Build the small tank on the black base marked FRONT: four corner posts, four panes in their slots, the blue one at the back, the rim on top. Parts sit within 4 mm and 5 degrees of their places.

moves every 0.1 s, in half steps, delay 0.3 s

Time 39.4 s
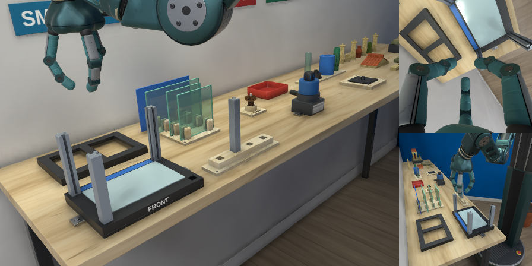C523 R448541419496600504465502406035t500474653i523513652m477513653e501510382

R580530559500514500500
R587528551500516500500
R596524540500518500500
R601520529500520500500
R602514514501522498500
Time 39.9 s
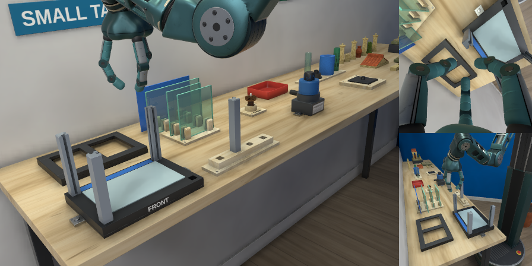C523 R468549436497600504454502411035t500474653i523513652m477513653e514517388

R604512504501522498500
R606510496501524498500
R605510492498524499500
R598510493500522500500
R591512494500520500500
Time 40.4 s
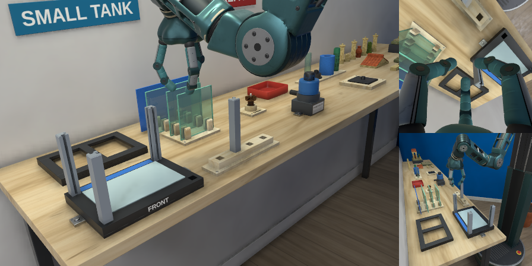C523 R495552440498600504438502422035t500474653i523513652m477513653e530525385

R567514495501516498500
R541514495499510497500
R518510499
hold
hold
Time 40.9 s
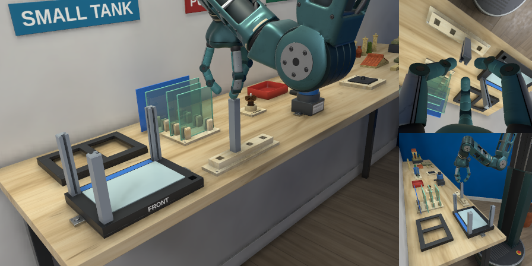C523 R515556438498600504426502433035t500474653i523513652m477513653e542529380

hold
R500514500498500499500
R500530500
R500546500496500498500
R500556500
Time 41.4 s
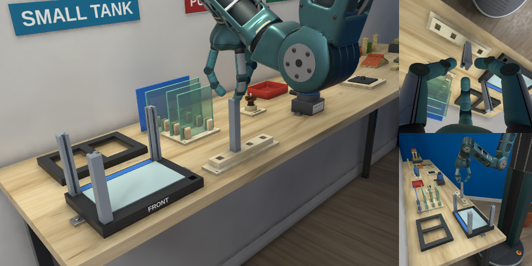C523 R516557438499600504426502433035t500474653i523513652m477513653e542529380

R500562500496500498500
R500560500t500503500i498499500m503499500
R500548500498500499500t500503499i497498499m503498499
R500534500498500499500t500507497i491495496m509495496
R500518500t500501500i499500500m501499500
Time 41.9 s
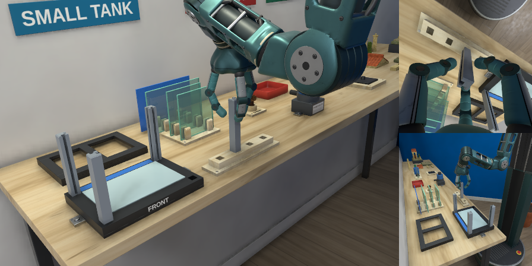C523 R516571438500600501426500433035t500475653i522513652m478513653e544530377

Rt500505499i495497498m506497498
Rt500508497i491495496m510494496
Rt500510496i489493495m512493494
Rt500508496i489493494m511493494
Rt500507497i487493493m513493493
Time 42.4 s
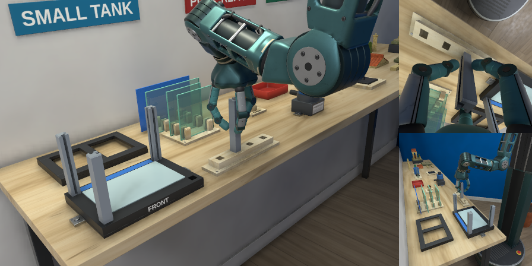C523 R516576438500600500426500433019t500482650i516509650m485509650e545530377

hold
hold
R500482500
R498466499
R495456496500490500500
R493456491500480500500
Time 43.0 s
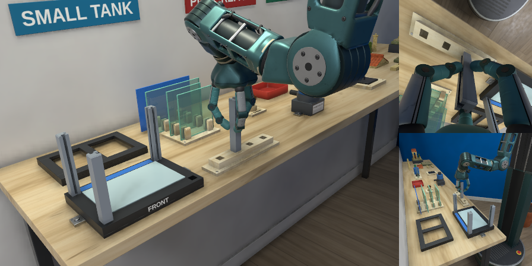C523 R516575438500600500426500433016t500485649i515509650m486508650e544530377

R490468487500470500500m513493493
R487482484500464500500m513493493
R485492483500462500500i487493493m513494493
R487496484500462500500i487493493m513494493
R486500486500462500500i487493493m513494493
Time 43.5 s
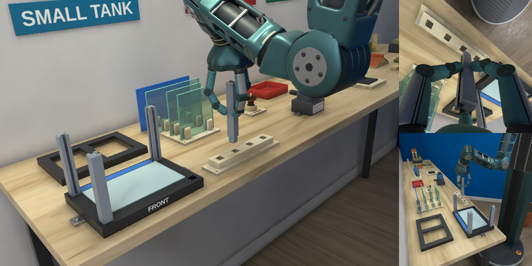C523 R514566436500600500441500420016t500485649i515509650m486508650e545530375

R486500486500462500500i487493493m513494493
R485502483500462500500i487494493m513494493
R485502483500462500500i487494493m513494493
R485504483499462502500t500505498i487494493m513494493
R485504483499462502500i487494493m513494493
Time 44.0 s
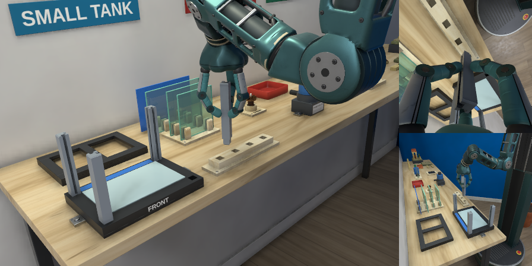C523 R510566432501600500471500404016t500485649i515509650m486508650e549531371

R485504483500462500500i487494493m513494493
R483504482500460500500i487494493m513494493
R482504480499462502500i487494493m513494493
R481504477499462502500i486494493m513494493
R479504476500462500500i486494493m513494493
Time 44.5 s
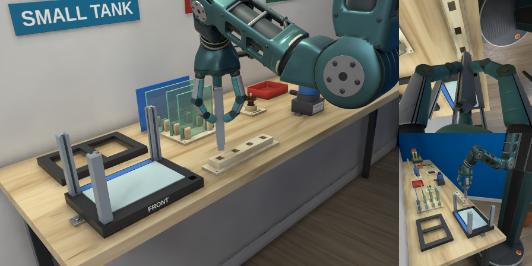C523 R506567427501600500506500400016t500485650i515509650m486508650e552531367

R478504476500462500500i486494493m513494493
R475506470499462502500i486494493m513494493
R471506466499462502500i486494493m514495493
R466508462500462500500i486494493m514495493
R464510457500462500500i486494493m514495493
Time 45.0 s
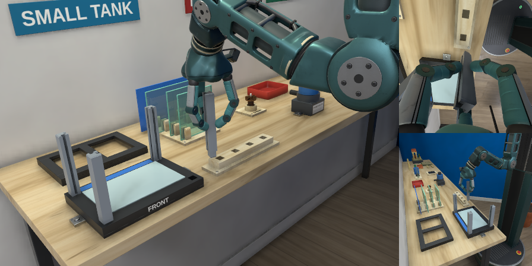C523 R501568421500600500540500408016t500485650i515509650m486508650e555531364

R467514460499468502500i486495493m514495493
R475516470499478502500i486495493m514495493
R486510486500488500500i486495493m514495493
R495504496i486495493m514495493
Ri486495493m514495493
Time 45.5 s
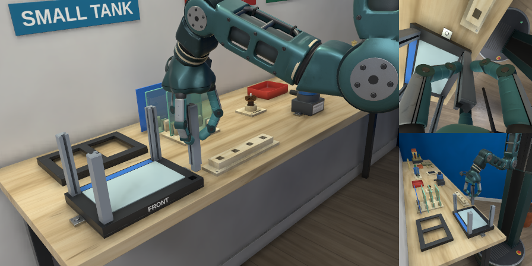C523 R492571411500600500565500424016t500485650i515509650m486508650e557531363

Ri486495493m514495493
R500500500i486495493m514495493
R499504497501502503500i486495493m514495493
R500506496i486495493m514495493
R501508498501502503500i486495493m514495493
R500506500i486495493m514495493
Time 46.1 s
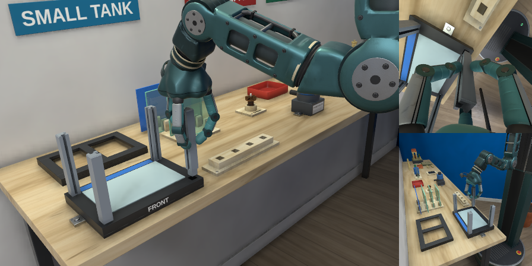C523 R492572410499600501567501425016t500485650i515509650m486508650e558531363

R500508500i486495493m514495493
R500510500i486495493m514495493
R502514501i486495493m514495493
R500516500i486495494m514496493
R500516500i486495494m514496493
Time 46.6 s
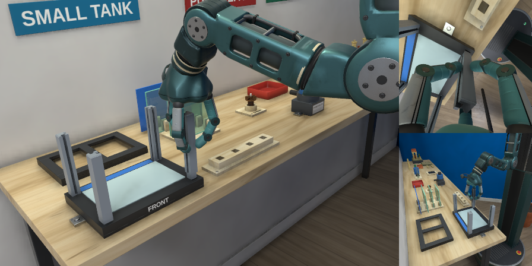C523 R492574410498600501566502425016t500485650i515509650m486508650e559531362

R500512500i486495493m514496493
R500506500i486495493m514496493
Ri486496493m514496493
Ri486496494m514496493
Ri486496494m515496493
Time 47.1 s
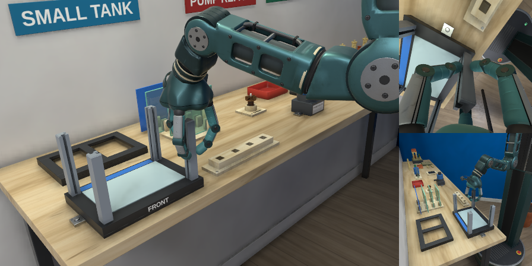C523 R492577410498600501566502425016t500485650i515509650m486508650e559531362

Rt500504498i489497495m511497495
Rt500501499i496499498m504499498
Rt500499500i501500500m499500500
Rt500499500
Rt500498500i501501500m499501500
Rt500497500i502501500m498501500
Rt500497500i502501500m497501500
Ri502501500
Rt500497501i502501501m498501501
Rt500495502i502501501m497502501
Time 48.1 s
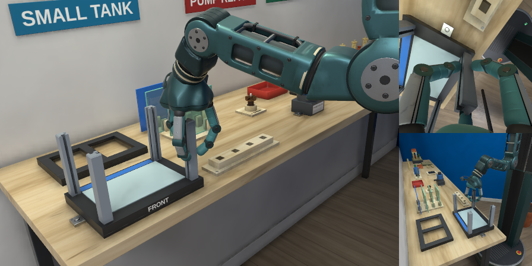C523 R492577410498600501566502425022t500482650i518510650m483510650e559531362

R500496500t500495502i503502502m497502502
R500482500t500496502m497502502
R501462498t500497501m498501501
R500436496i501501501
R499416491m499501500
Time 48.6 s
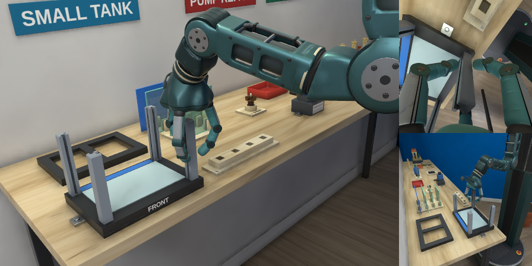C523 R492577410498600501566502425031t500476651i521512651m479512652e559531362

R498404480500502500500
R499404465
R499426439498504499500
R499456418498506499500
R497492402498508499500
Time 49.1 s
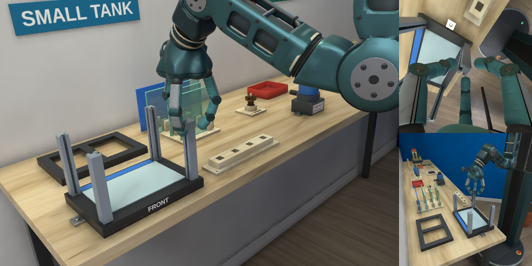C523 R492557407498600502565503424035t500474652i522513653m477513652e555531365

R494518398498508499500t500502500i497498500m503499500
R486530399497510501500i497498499m503498499
R474530401497512501500t500506498i491495497m508495497
R459522405497514501500t500501500i499499500m501500500
R447516409497516501500t500504499i494496498m506497498
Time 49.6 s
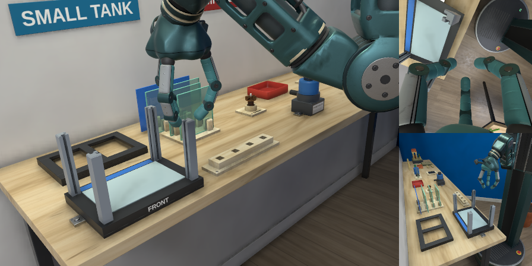C523 R491552384498600501561502420033t500475652i521512653m478513653e558531365

R433508416497518503500t500499501i503502501m498501501
R426502422497520503500t500503499i497498499m504498499
R426498428497520503500t500499501i504502502m497502502
R434498436498520504500
R448498453499514502500i503502501
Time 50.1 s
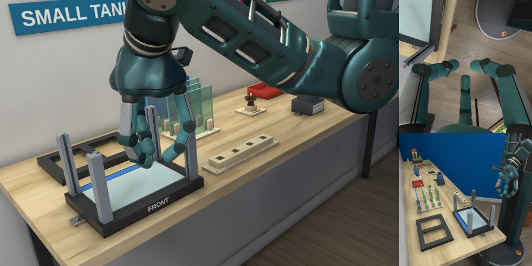C523 R478556361496600501548502412023t500478652i517510651m483510651e542530361

R465498468497510501500
R483500484
R495500496
hold
hold
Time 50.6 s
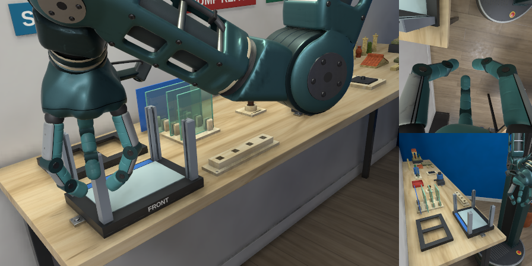C523 R464556347494600500536502407028t500478652i519511652m481511653e529526354

hold
B498500494
B494500485
B490500472
R504498502 B486500461
